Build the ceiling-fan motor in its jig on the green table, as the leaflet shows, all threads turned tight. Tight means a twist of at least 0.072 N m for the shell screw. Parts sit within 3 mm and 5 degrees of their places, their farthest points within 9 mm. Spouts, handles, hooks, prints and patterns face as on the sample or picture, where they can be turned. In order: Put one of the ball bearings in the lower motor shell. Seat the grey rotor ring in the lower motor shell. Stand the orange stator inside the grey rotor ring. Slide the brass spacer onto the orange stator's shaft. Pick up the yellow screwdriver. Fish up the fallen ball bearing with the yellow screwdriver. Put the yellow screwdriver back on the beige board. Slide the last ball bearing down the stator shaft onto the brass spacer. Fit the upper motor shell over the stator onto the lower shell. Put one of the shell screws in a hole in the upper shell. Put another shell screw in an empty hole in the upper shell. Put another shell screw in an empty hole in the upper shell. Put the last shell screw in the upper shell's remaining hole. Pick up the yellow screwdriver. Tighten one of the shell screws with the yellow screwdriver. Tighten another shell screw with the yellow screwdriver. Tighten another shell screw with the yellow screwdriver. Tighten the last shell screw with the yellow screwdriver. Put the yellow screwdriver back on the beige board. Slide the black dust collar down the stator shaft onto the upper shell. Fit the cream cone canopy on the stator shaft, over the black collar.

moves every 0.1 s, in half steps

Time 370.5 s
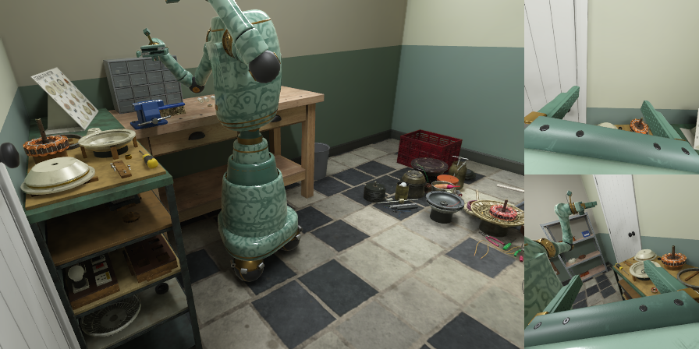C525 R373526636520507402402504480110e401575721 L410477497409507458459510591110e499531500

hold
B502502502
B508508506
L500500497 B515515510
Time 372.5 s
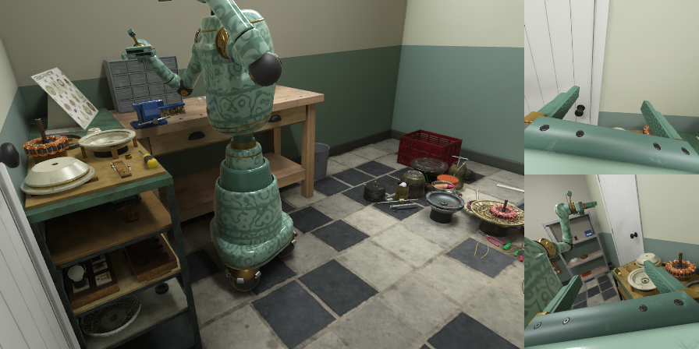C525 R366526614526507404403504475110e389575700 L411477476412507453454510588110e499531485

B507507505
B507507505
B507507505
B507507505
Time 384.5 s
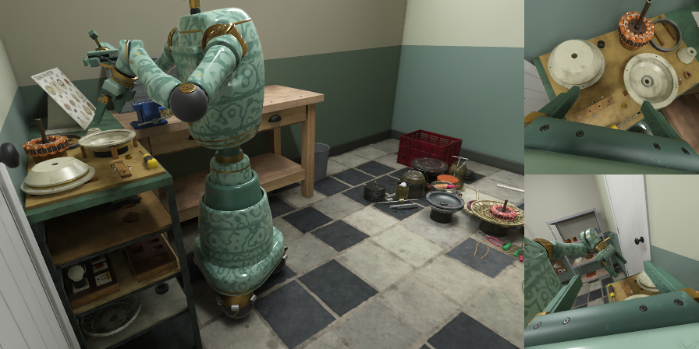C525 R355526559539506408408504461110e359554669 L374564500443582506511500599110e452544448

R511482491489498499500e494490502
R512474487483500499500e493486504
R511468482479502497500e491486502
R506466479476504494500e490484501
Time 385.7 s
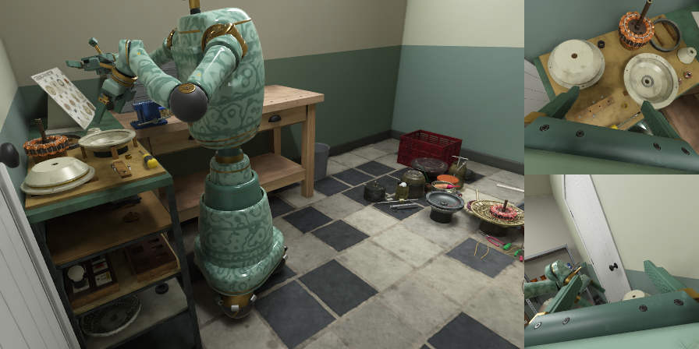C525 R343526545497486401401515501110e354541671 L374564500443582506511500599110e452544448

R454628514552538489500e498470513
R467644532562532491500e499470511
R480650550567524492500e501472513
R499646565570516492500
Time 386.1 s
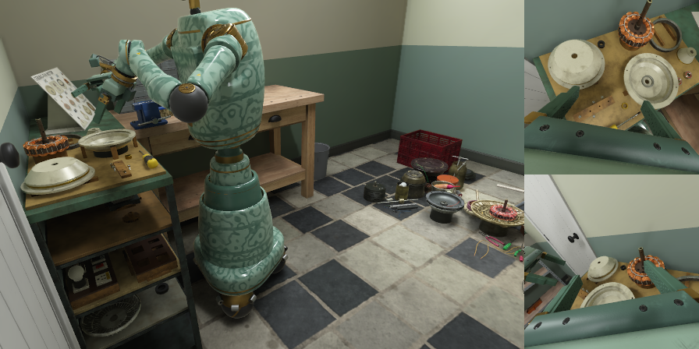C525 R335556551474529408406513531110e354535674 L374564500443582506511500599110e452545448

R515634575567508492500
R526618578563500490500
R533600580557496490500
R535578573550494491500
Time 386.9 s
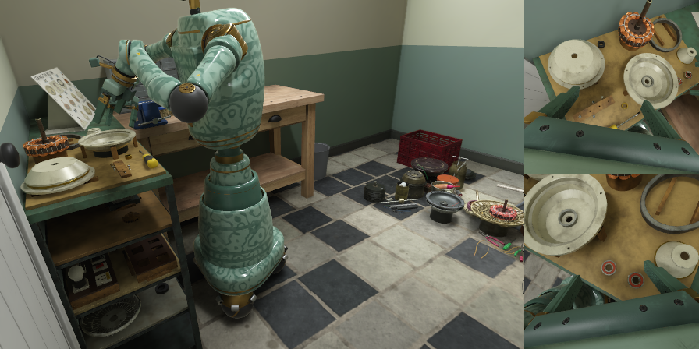C525 R346592578483584448405500531110e356530677 L374564500443582506511500599110e452545448

R504502505503500497500
hold
hold
hold
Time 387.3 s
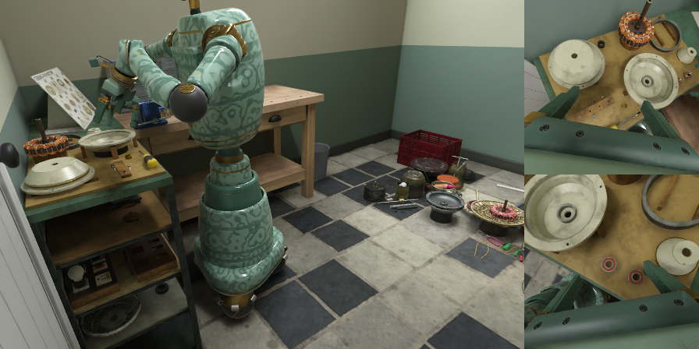C525 R346593579484585450405500530110e356530677 L374564500443582506511500599110e452545448

hold
R500500500498500501460
R500500500498500501460
R500500500500500500460
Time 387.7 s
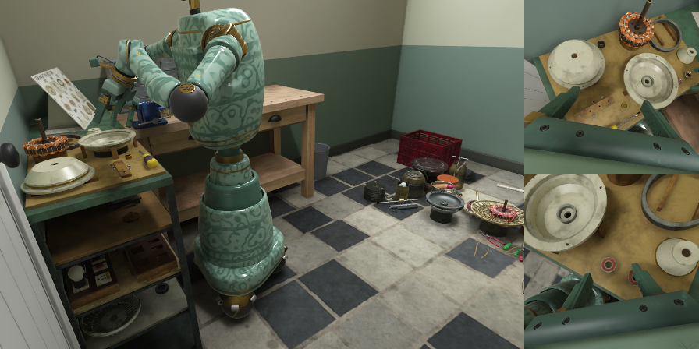C525 R346593579484585450405500530056e356530678 L374564500443582506511500599110e452545448

R500498500500500500481
hold
R502504496
R502514490
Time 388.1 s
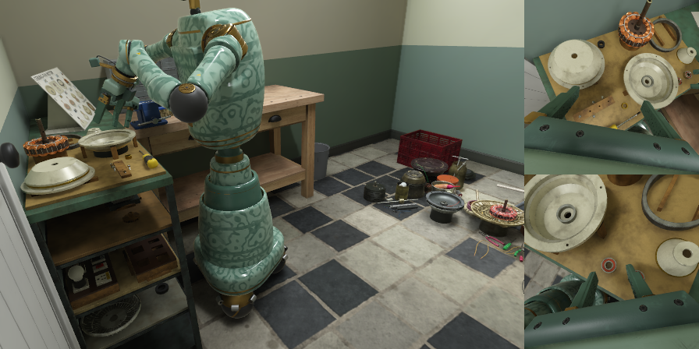C525 R346594579484585450405500530051e355530677 L374564500443582506511500599110e452545448

R500526482e484514479
R499534474499498498500
R499534474
R500528482
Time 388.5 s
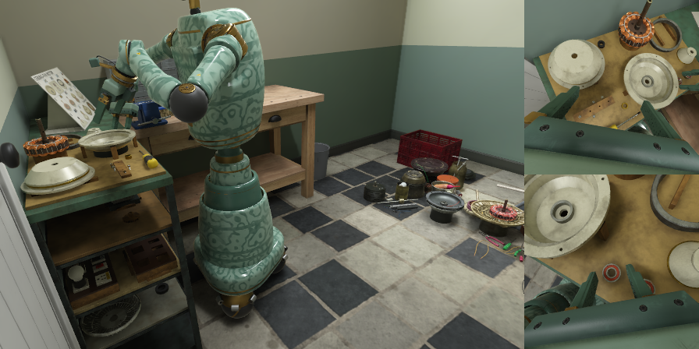C525 R346600574485585449404501530051e352534672 L374564500443582506511500599110e452545448

R499518490
R500510494
R500504497
hold
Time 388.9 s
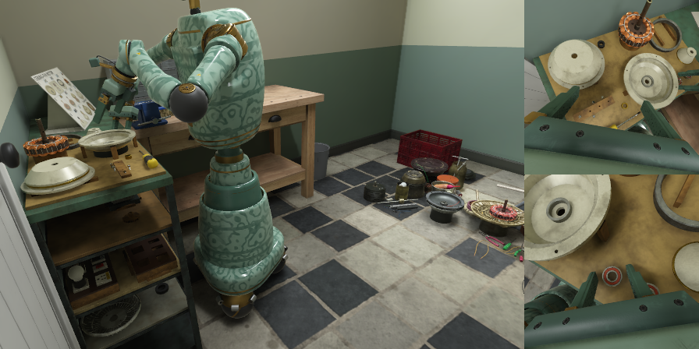C525 R346603572485585449404501530051e351537670 L374564500443582506511500599110e452545448

hold
R500498500500500500460
R500498500500500500460
R500498500500500500460
R500498500500500500490
R500498500500500500490
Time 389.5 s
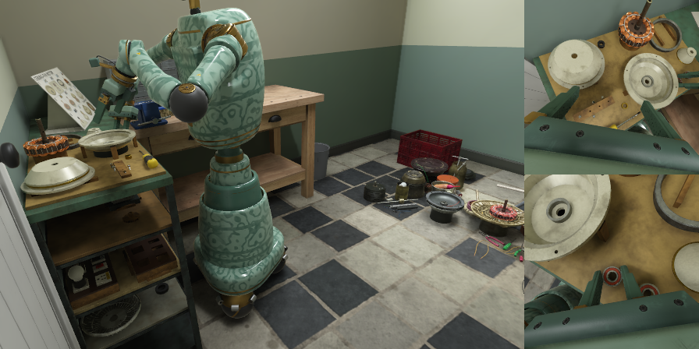C525 R346603572485585449404501530033e351537670 L374564500443582506511500599110e452545448

R500498500500500500490
hold
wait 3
R499490498
R495476497
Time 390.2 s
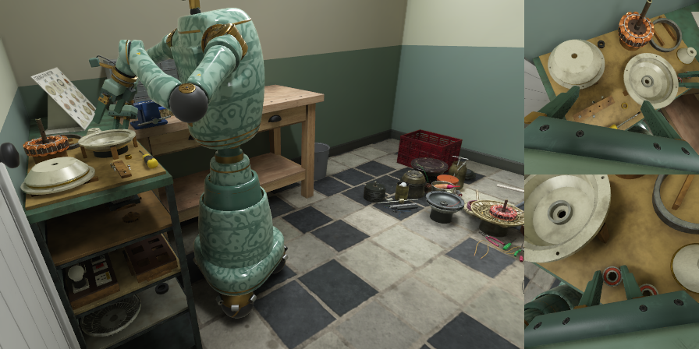C525 R345601572485585449404501530033e351536670 L374564500443582506511500599110e452545448

R491458489
R488444484
R491434471500502500500
R496432459
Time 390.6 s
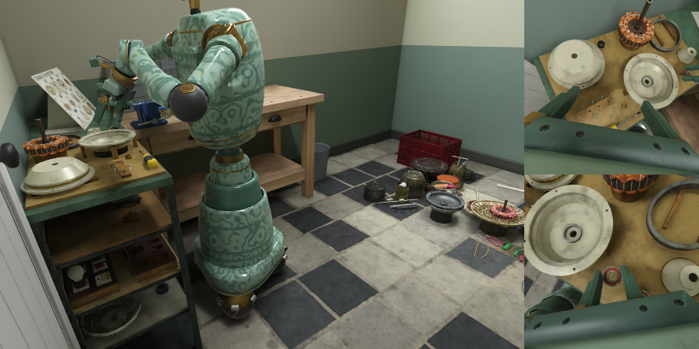C525 R343591568485585450405501530033e348533668 L374564500443582506511500599110e452545448

R501442443
R507458432
R512478423498502501500
R520498419
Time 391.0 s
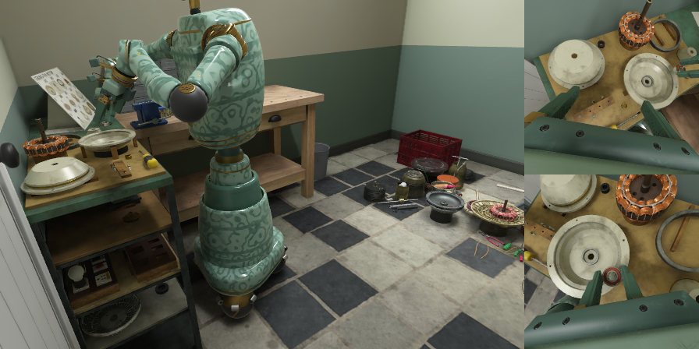C525 R344582554484585450405501531033e341534653 L374564500443582506511500599110e452545448

R524518421500502500500
R526530427500502500500
R525536444
R521534460
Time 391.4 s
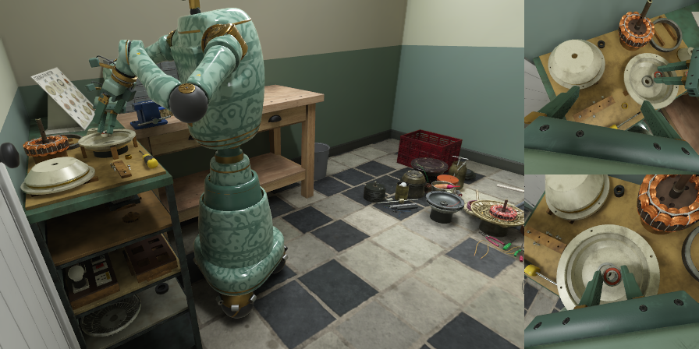C525 R350589538484585450405501532033e337540636 L374564500443582506511500599110e452545448

R514526477
R509516489
R506508498
R503502500
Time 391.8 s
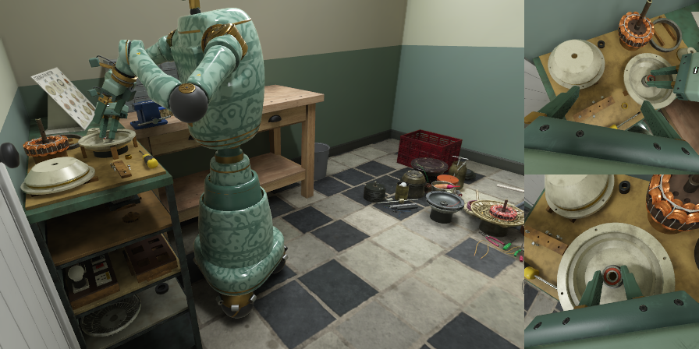C525 R352592535484585450405501532033e338543632 L374564500443582506511500599110e452545448

hold
hold
R501502502
R501506502
R500508500
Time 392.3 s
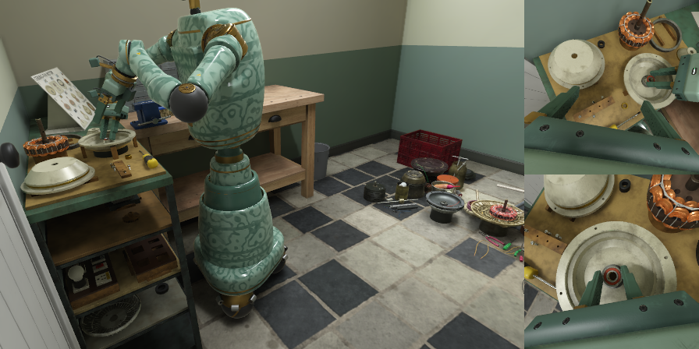C525 R352593535484585450405501532033e338544632 L374564500443582506511500599110e452545448

R500510500
R501512502
R501514502
R501516502
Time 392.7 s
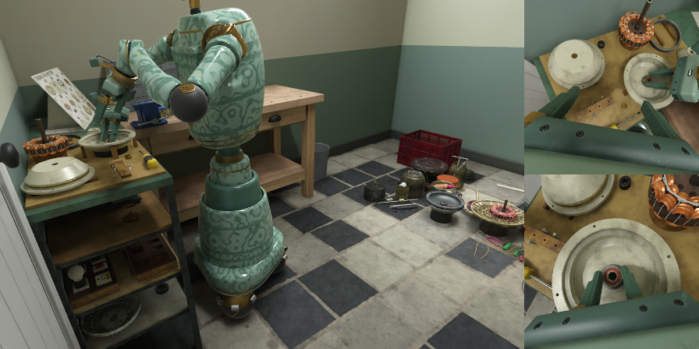C525 R352595535484585450405501532033e339545632 L374564500443582506511500599110e452545448

R501522502
R500526500
R498526501
R498526501
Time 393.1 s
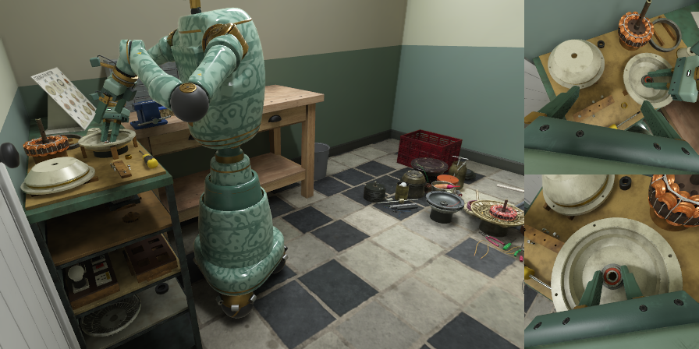C525 R352595535483584448405501532033e339546633 L374564501443582506511500599110e452545448

hold
hold
R498524501506502500510
R498522501506502500507
R504510499504500499500
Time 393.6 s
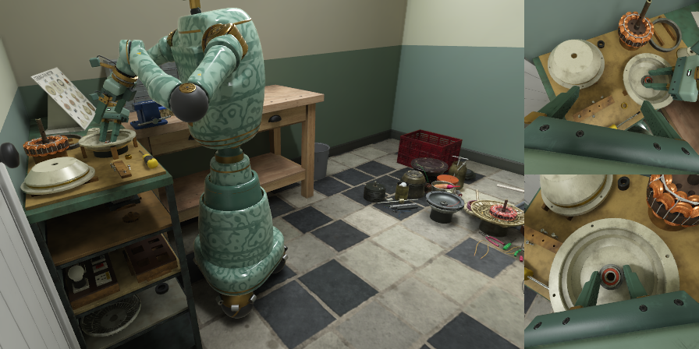C525 R352595535483584449405501533040e339546632 L374564500443582506511500599110e452545448

R502498499
R500488497
R500480497
R502484499
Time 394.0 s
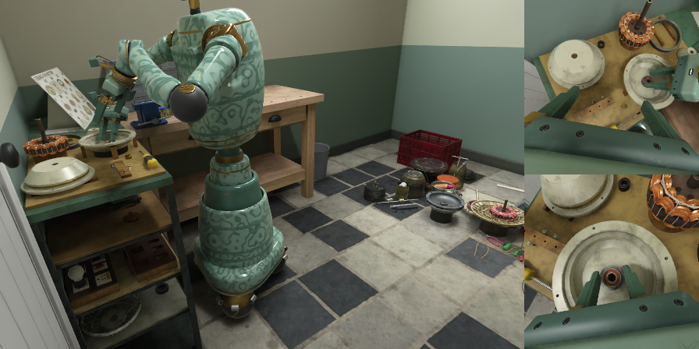C525 R352594535483585450405500532040e338544631 L374564500443582506511500599110e452545448

hold
L500500500
hold
R500500500500500500479
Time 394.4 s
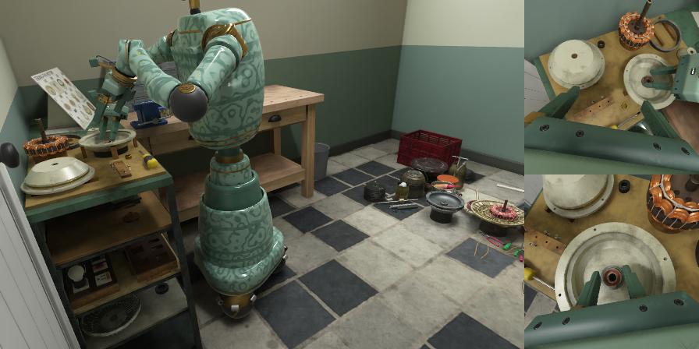C525 R352593535483585450405500533037e338544631 L374564500443582506511500599110e452545448

hold
hold
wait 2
R501504502
R501508502
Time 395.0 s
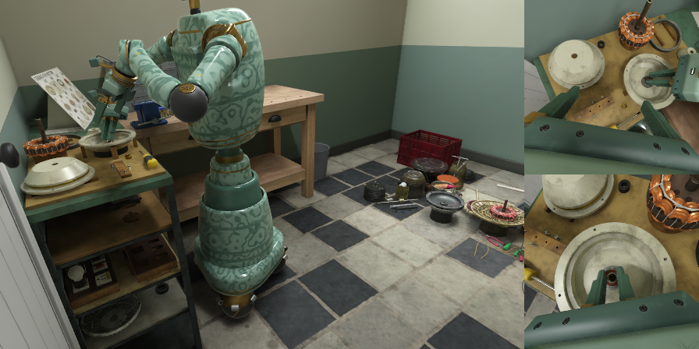C525 R352593535483585450405500532019e338544631 L374564500443582506511500599110e452545448

R500514500
R500520500
R500528500
R500538500
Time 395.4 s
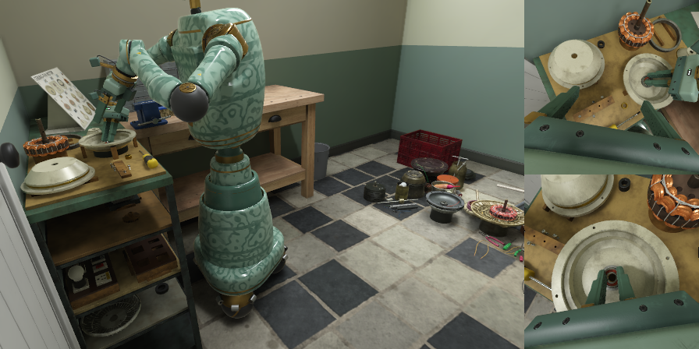C525 R352594535483584449405500532019e339545631 L374564500443582506511500599110e452544448

R500540500
R500544500
R500544500506500498500
hold
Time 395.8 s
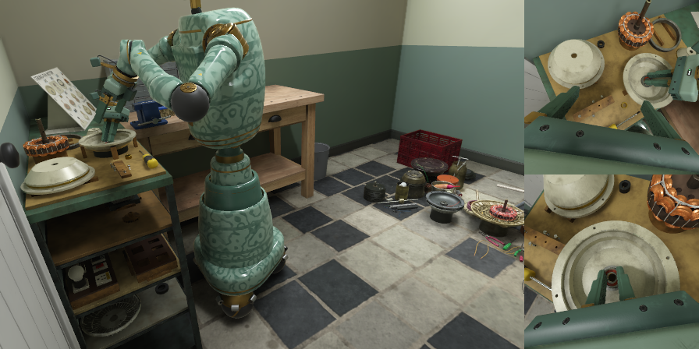C525 R352594535483583448405500532019e339546632 L374564501443582506511500599110e452545448

hold
R500538500507500499506
R500530500
R498516501506500498500
R497498503
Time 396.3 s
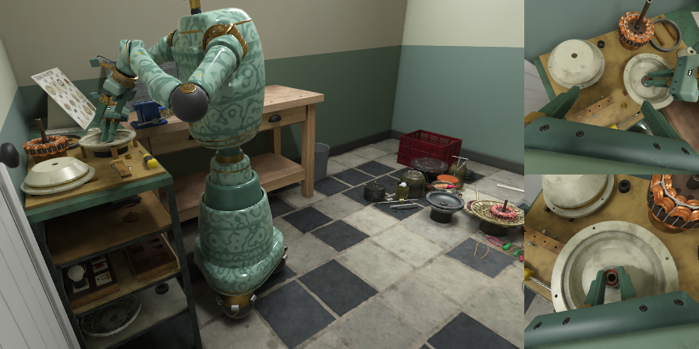C525 R352594535483584449405500532023e339545632 L374564500443582506511500599110e452545448

R487474506503502497500
R473452515502506499500
R453448528506512498500
R434460540512518495500
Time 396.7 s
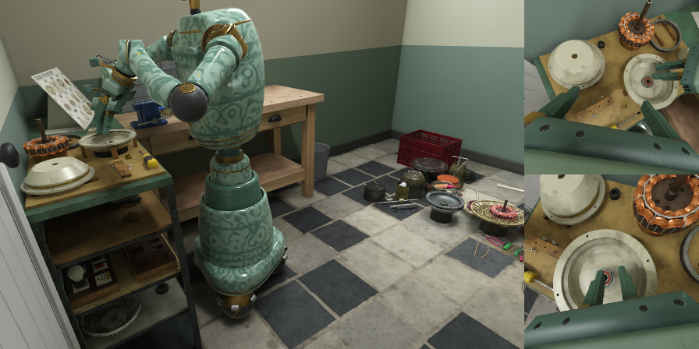C525 R345587538482586452407501537025e337539635 L374564500443582506511500599110e452544448

R419474547515522492500
R410486552518526490500
R407496555521526490500
R410500555521526490500
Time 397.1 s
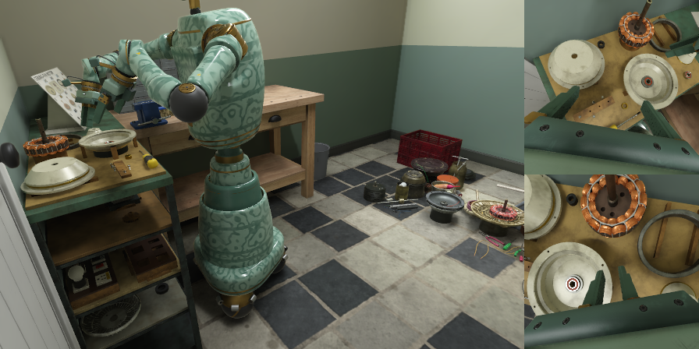C525 R329583547480591465414501551025e336531640 L374564500443582506511500599110e452544448

R410504555521526490500
R410508555519526491500
R410512555519526491500
R410514555521526490500
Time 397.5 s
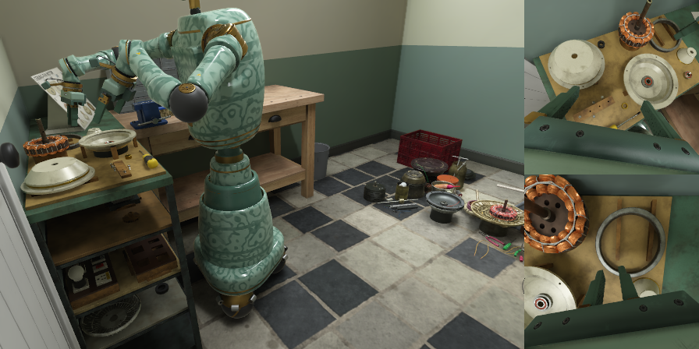C525 R309585559482597483426498567025e335528639 L374564500443582506511500599110e452544448

R411516554519526491500
R419516550517524493500
R428518545514518495500
R442518534511512498500
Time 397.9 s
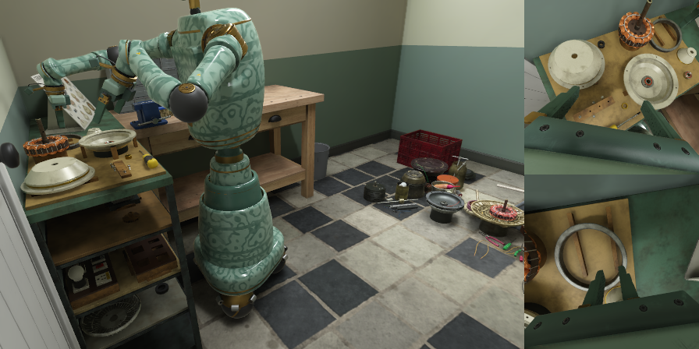C525 R288589571489599500439493579025e334528632 L374564500443582506511500599110e452544448

R462514523507506499500
R478508511
R491504505
hold
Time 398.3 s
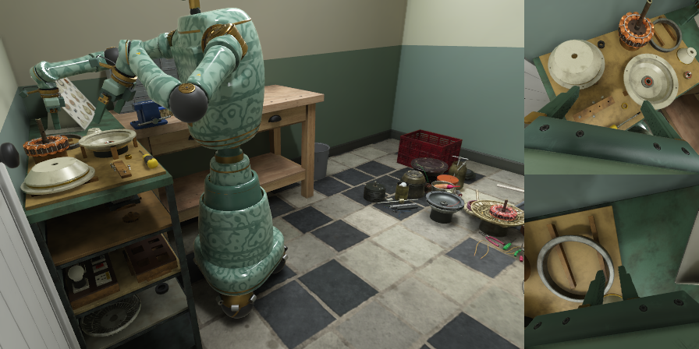C525 R282591574489599503442491581025e334528628 L374564500443582506511500599110e452545448

hold
R500500500
hold
R500502500
R500514500498500504500
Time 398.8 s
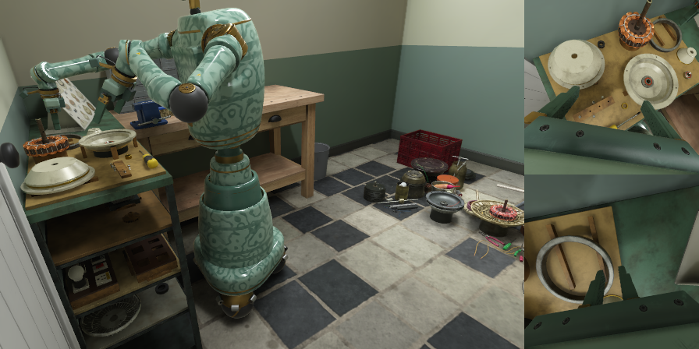C525 R282592574489599503442491581025e334529628 L374564500443582506511500599110e452545448

R500530500497500505500
R500538503497500508500
R498538501497500508500
R498530501
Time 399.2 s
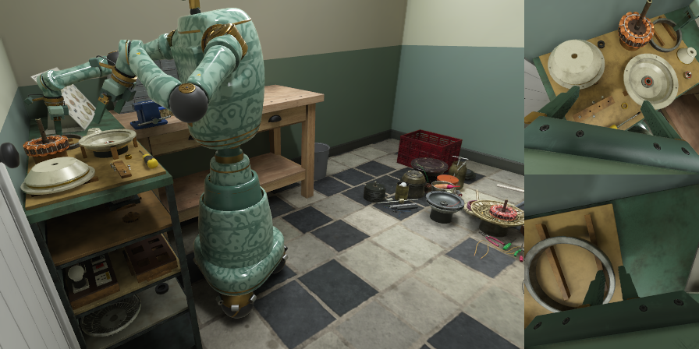C525 R281600574484599501442490581025e335533630 L374564500443582506511500599110e452545448

R500522503
R500510500
hold
hold
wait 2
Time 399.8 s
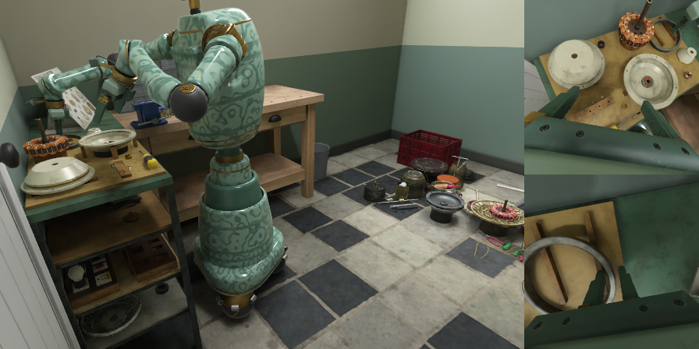C525 R281602574484599501442490581025e335534630 L374564500443582506511500599110e452545448

R503506503500500500475
R503510503e500498500
R501510504
hold
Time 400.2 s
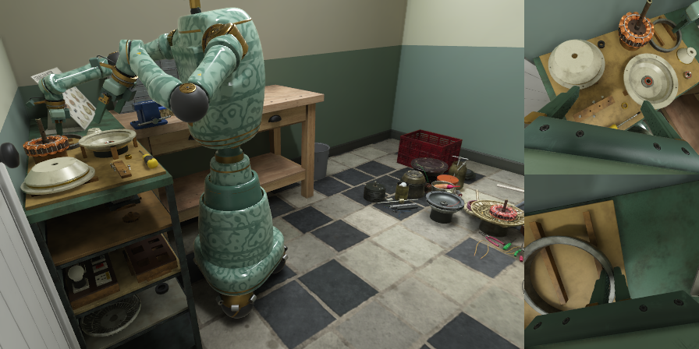C525 R282602574484599500442490581011e335534630 L374564500443582506511500599110e452544448

hold
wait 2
R500500503
R500490503
R500478503
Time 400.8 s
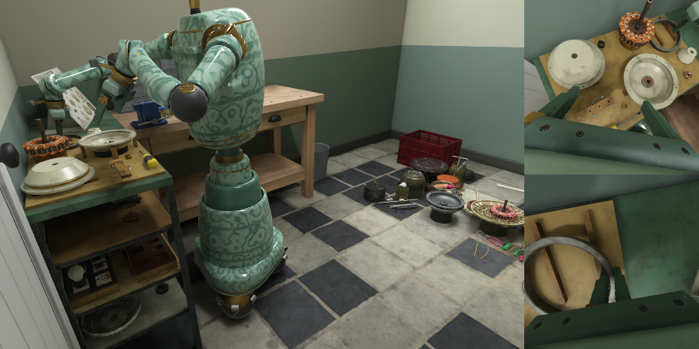C525 R282602575483599501442490581011e335533631 L374564500443582506511500599110e452545448

R502466499
R505464496
R503468497
hold
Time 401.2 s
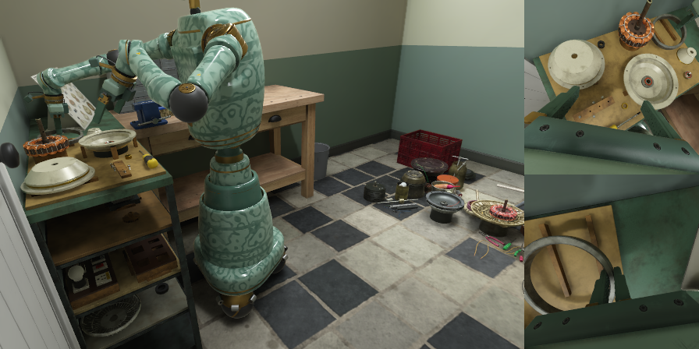C525 R282596575483599502442489581011e334531631 L374564500443582506511500599110e452544448

R502490499
hold
hold
R503496500496500498500
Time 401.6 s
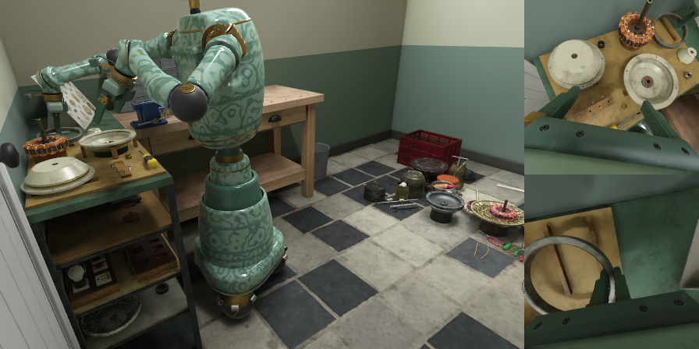C525 R282595575483599502442489581011e334530631 L374564500443582506511500599110e452544448

hold
R503492500
R503484500
R504466499499502498500
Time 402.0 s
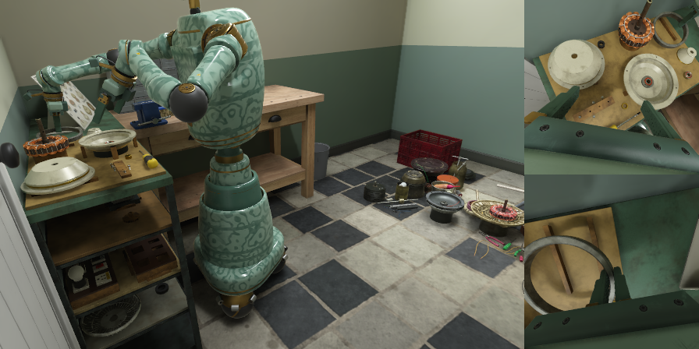C525 R282594575483599501442490581011e334530632 L374564500443582506511500599110e452544448

R509446498
R516428494497502497500
R530414489496504495500
R548414482498506494500
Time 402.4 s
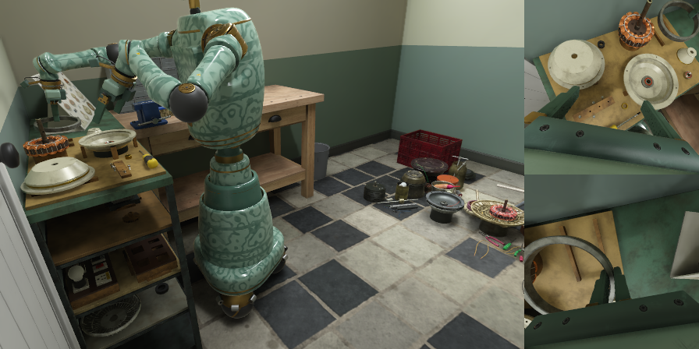C525 R285580573485599501443491582011e334524634 L373564500443582506511500599110e452544448

R565424477496506493500e499454514
R581444471496506493500
R593466466496506493500
R599490464495506494500
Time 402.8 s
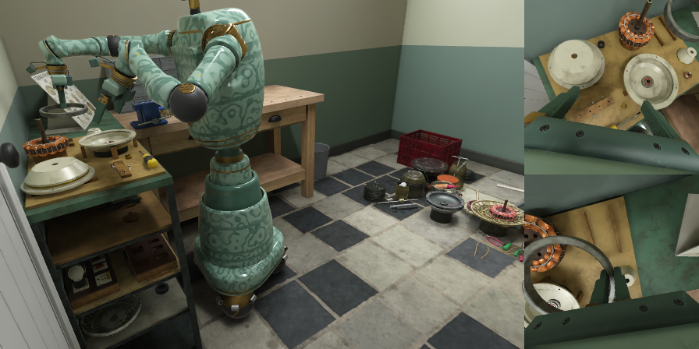C525 R301569568488599500447493585011e334516636 L374564500443582506511500599110e452545448

R600508463493504492500
R600522463495504491500
R599532464496506493500
R597540465496506493500
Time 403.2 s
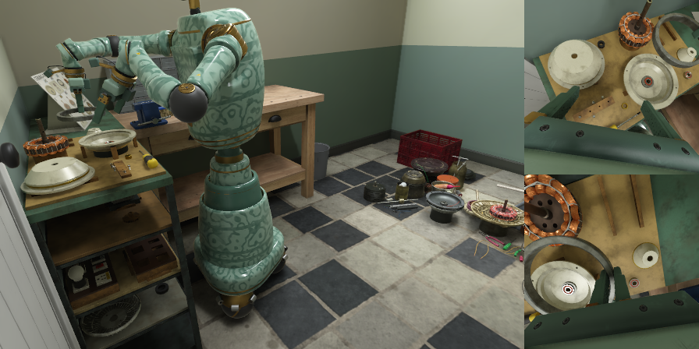C525 R322573560492600498451497587011e333517634 L374564500443582506511500599110e452545448

R591544468496504493500
R578544471495502494500
R564540476495502494500
R549532483
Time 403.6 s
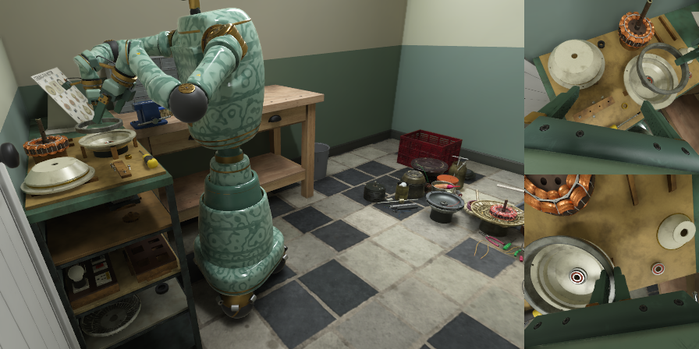C525 R338582555495600497453500588011e333522628 L374564500443582506511500599110e452545448

R529520491
R514508495
hold
hold
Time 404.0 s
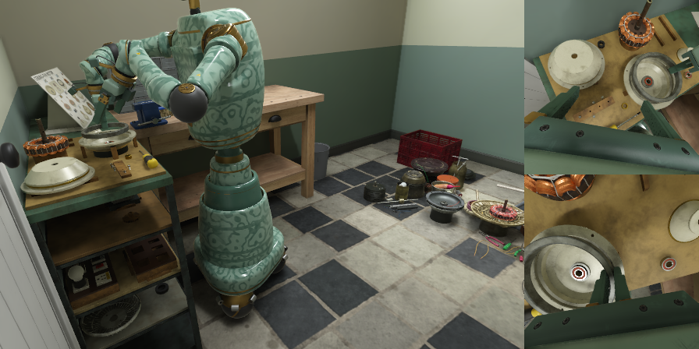C525 R344587553496600497453501588011e333524626 L374564500443582506511500599110e452545448

hold
hold
hold
R503496500
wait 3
R503500500
R504506499
R504510499
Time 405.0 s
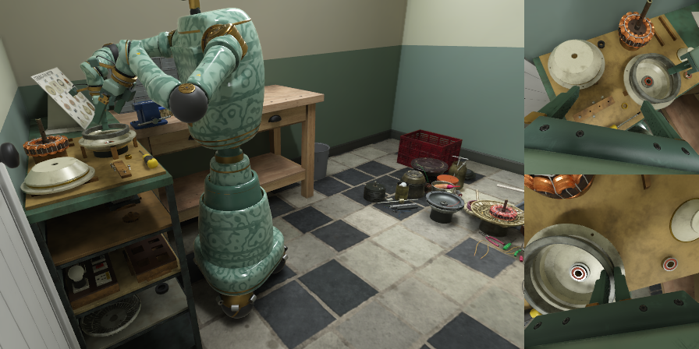C525 R344588553496600497453501588011e333524626 L374564500443582506511500599110e452545448

R504508499
R503502500
R502498499498500501500
hold
